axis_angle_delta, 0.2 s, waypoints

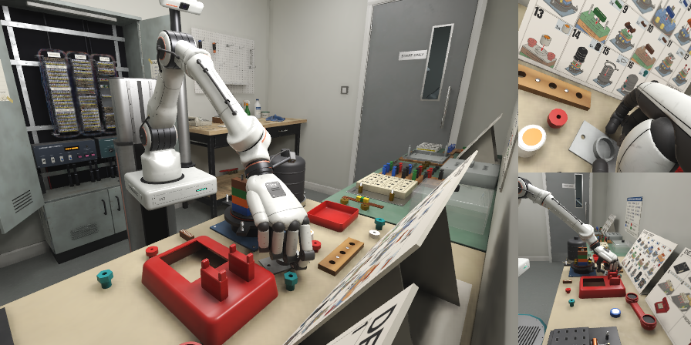R 764 10 5, 3 -1 -100, 98 -21 3, 26, tips 23 33 154, 24 100 157, 9 61 101, -14 59 87, -31 55 80. Base. Camera 1123 -361 361, -74 61 -29, 63 77 1

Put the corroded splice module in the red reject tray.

position: 0.0 0.1 1.3; rotation: 0.31 0.63 0.72 0.2; gripper: 2.7; thumb: 0.0 0.0 0.0; index: 0.0 0.0 0.0; middle: -0.1 0.1 0.3; ring: 0.0 0.0 0.3; little: 0.1 0.0 0.3
base: 0.0 0.0 0.0
